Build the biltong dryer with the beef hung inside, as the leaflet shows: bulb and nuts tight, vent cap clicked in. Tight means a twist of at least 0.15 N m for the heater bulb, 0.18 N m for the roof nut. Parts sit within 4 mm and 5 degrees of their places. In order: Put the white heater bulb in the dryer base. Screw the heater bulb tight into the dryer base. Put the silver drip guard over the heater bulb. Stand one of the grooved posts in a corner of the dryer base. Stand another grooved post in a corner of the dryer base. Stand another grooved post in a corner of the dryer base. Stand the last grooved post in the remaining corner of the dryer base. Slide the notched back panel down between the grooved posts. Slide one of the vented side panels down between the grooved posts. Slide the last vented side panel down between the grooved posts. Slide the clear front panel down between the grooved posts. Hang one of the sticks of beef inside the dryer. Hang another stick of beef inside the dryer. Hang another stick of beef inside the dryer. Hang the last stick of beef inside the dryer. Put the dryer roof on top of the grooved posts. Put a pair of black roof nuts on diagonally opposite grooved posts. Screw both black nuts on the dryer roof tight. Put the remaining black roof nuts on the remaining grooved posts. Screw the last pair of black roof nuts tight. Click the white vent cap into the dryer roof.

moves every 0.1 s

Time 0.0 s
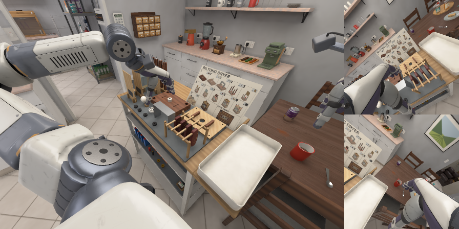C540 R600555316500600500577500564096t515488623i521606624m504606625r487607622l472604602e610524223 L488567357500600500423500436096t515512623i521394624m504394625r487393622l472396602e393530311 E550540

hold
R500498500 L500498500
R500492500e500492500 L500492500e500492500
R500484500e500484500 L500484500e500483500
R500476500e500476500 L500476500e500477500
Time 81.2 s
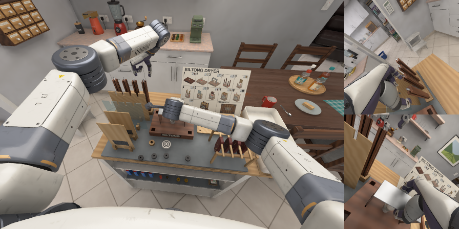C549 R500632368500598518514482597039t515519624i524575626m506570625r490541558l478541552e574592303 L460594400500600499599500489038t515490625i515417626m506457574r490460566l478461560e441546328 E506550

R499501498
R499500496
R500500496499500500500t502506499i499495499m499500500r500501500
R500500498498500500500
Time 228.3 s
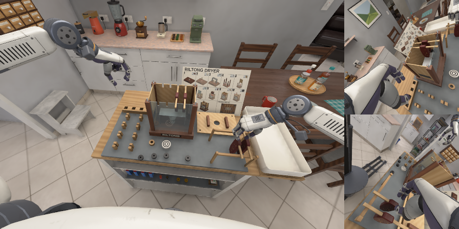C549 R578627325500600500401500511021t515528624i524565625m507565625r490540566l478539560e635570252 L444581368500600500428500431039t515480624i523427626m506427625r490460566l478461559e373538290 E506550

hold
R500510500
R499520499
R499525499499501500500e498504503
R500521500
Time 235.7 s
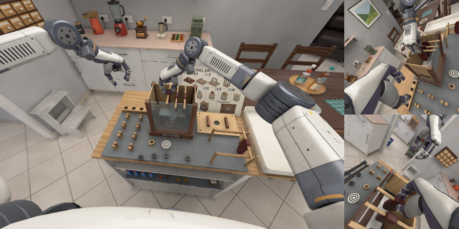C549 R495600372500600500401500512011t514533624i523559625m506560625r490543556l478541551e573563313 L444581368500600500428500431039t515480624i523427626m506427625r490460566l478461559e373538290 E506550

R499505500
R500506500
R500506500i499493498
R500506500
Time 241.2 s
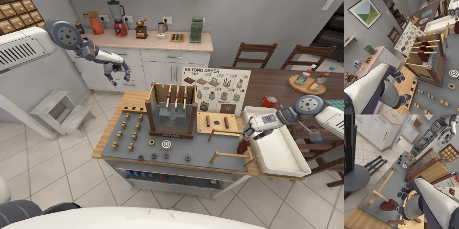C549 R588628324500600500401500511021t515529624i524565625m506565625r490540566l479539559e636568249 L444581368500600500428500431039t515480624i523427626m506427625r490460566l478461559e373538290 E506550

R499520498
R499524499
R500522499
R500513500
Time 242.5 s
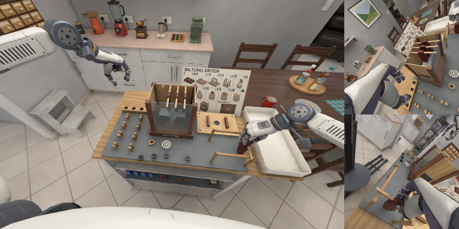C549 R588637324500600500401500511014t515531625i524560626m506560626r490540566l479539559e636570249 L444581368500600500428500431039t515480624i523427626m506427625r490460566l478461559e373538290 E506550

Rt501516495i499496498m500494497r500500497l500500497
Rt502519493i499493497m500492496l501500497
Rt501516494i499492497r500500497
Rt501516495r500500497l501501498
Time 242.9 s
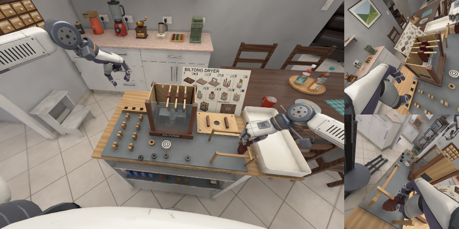C549 R588637324500600500401500511011t516534624i524561625m507560625r490540562l479539556e636570249 L444581368500600500428500431039t515480624i523427626m506427625r490460566l478461559e373538290 E506550

R499494500t501515495l500500498
R499483500r500500497l500500498
R500468500r500500497l500500498
R500453500
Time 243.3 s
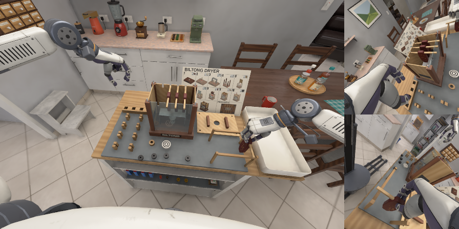C550 R588629324500600500401500511011t516534624i524560625m507560625r490540559l479540553e636568249 L444581368500600500428500431039t515480624i523427626m506427625r490460566l478461559e373538290 E506550

R500443500r500501498l500501498
R500437500
R500438500
R500438500r499501499l500501499e501485504
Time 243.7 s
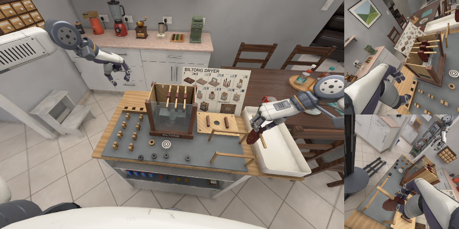C549 R588605324500600501401500511011t516534624i524560625m507560625r491541557l478541552e637563248 L444581368500600500428500431039t515480624i523427626m506427625r490460566l478461559e373538290 E506550

R500438501e500486507
R500438500e499486510
R498438501r500501499e497489515
R497437502e496488518
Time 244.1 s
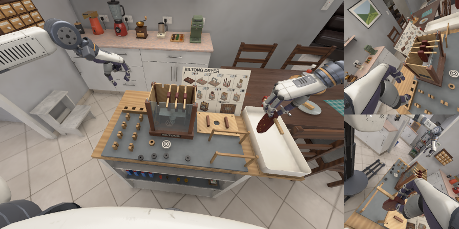C549 R587581324500600501401500511011t516534624i524560625m507560625r490542556l478542551e637558251 L444581368500600500428500431039t515480624i523427626m506427625r490460566l478461559e373538290 E506550

R487444506e493488526
R474453513e489488534
R459467519
R450481525
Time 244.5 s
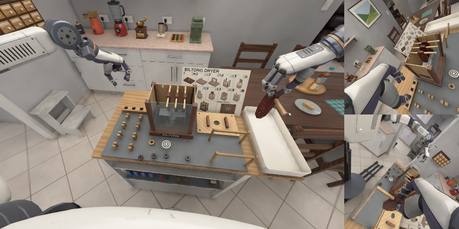C549 R576564329500600500401500511011t516534624i524560625m507560625r490542556l478542551e633553263 L444581368500600500428500431039t515480624i523427626m506427625r490460566l478461559e373538290 E506550

R445495526
R443500527
R444500526e473496541
R444499527e469495540
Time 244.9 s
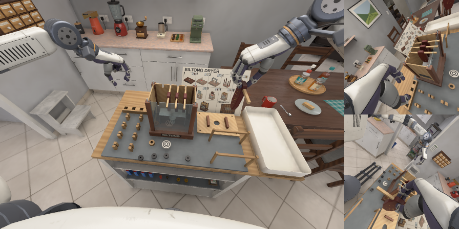C550 R555564340500600500401500511011t516534624i524560625m507560625r490542556l478542551e623553280 L444581368500600500428500431039t515480624i523427626m506427625r490460566l478461559e373538290 E506550

R444500526e466494539
R444500526e463494538
R443500527e461494535
R444500527e460492532
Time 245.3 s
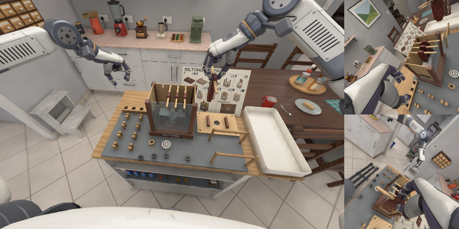C549 R533563350500600500401500511011t516534624i524560625m507560625r490542556l478542551e609549295 L444581368500600500428500431039t515480624i523427626m506427625r490460566l478461559e373538290 E506550

R444500526
R445499526
R444501526
R443500527
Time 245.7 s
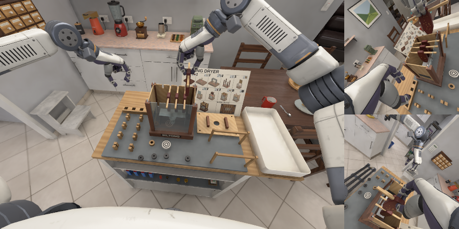C549 R512565361500600500401500511011t516534624i524560625m507560625r490542556l478542551e591548307 L444582368500600500427500431039t515480624i523427626m506427625r490460566l478461559e373539290 E506550

R443500527
R444500527e441487516
R448506525e445490510
R455517521
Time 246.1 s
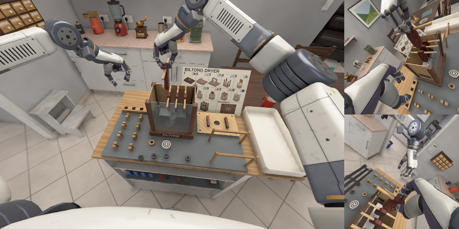C550 R491566370500600499401500511011t516534624i524560625m507560625r490542556l478542551e569543314 L444581368500600500428500431039t515480624i523427626m506427625r490460566l478461559e373538290 E506550

R467532516
R483546509
R497554504
R502556501
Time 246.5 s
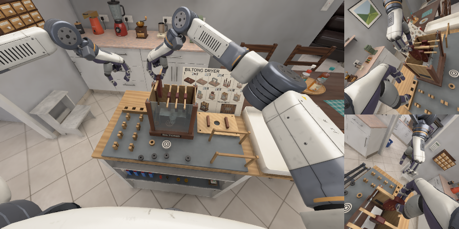C550 R484583374500600500401500511011t516534624i524560625m507560625r490542556l478542551e561551315 L444581368500600500428500431039t515480624i523427626m506427625r490460566l478461559e373538290 E506550

R502548500e508526499
R500536499e505518499
R500521499
hold
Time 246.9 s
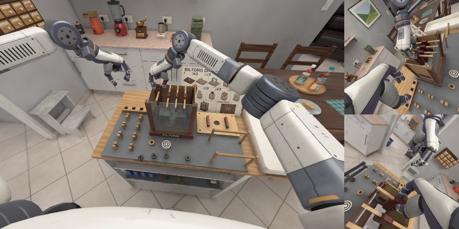C549 R484596374500600500401500511011t516534624i524560625m507560625r490542556l478542551e563559315 L444581368500600500428500431039t515480624i523427626m506427625r490460566l478461559e373538290 E506550

hold
hold
hold
hold
R500501500
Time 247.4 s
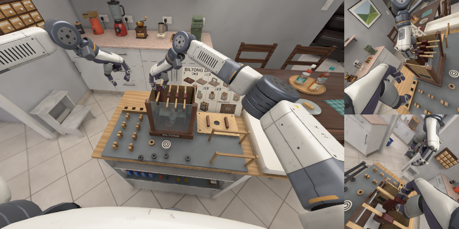C549 R484596374500600500401500511011t516534624i524560625m507560625r490542556l478542551e563559315 L444581368500600500428500431039t515480624i523427626m506427625r490460566l478461559e373538290 E506550

R500503499
R501505499
R502505499500499500500
R502504500
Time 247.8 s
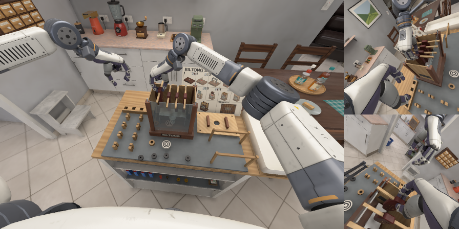C549 R485597373500600500401500511011t516534624i524560625m507560625r490542556l478542551e563560314 L444581368500600500428500431039t515480624i523427626m506427625r490460566l478461559e373538290 E506550

R500503500
R500503500
hold
R502502499
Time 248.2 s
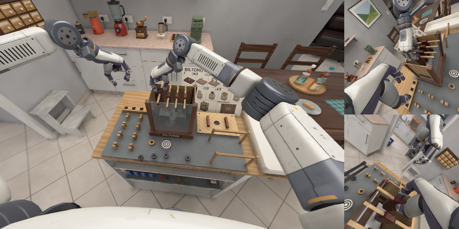C549 R485599373500600500401500510011t516534624i524560625m507560625r490542556l478542551e563561314 L444581368500600500428500431039t515480624i523427626m506427625r490460566l478461559e373538290 E506550

R501502500
R501504500
R499505500
R500506500
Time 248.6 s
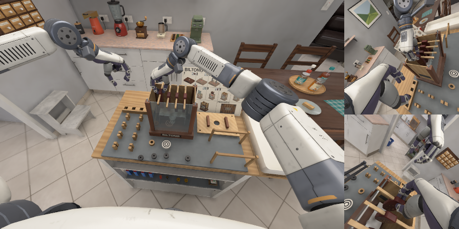C549 R485600373500600500401500510011t516534624i524560625m507560625r490542556l478542551e563562314 L444581368500600500428500431039t515480624i523427626m506427625r490460566l478461559e373538290 E506550

R500505500
R500505500
R500505499
R500506499
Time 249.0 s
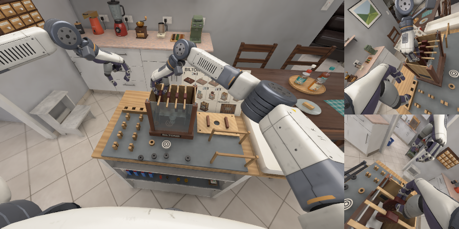C549 R485602373500600500401500510011t516534624i524560625m507560625r490542556l478542551e563563314 L444581368500600500428500431039t515480624i523427626m506427625r490460566l478461559e373538290 E506550

R500506500
R500505500
hold
hold
